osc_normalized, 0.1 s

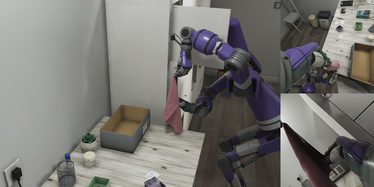R 483 331 161, 51 86 5, 80 -49 35, 0, tips 14 41 125, 22 49 125, 5 49 126, -13 47 122. L 448 367 379, 45 -15 -88, 57 -71 41, 0, tips 13 -51 123, 23 -51 126, 4 -48 126, -13 -46 122. Camera 165 1802 947, 29 -86 -43, -95 -32 -1

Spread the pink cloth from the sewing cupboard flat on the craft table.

[0.000, 0.000, 0.019, -0.018, -0.006, 0.000, 1.00, 0.000, 0.000, 0.000, 0.000, 0.000, 0.000, 0.000, 0.000, 0.000, 0.000, 0.000, 0.000, 0.004, 0.035, 0.011, 0.023, 0.014, -0.064, 1.00, 0.000, 0.000, 0.000, 0.000, 0.000, 0.000, 0.000, 0.000, 0.000, 0.000, 0.000, 0.000]
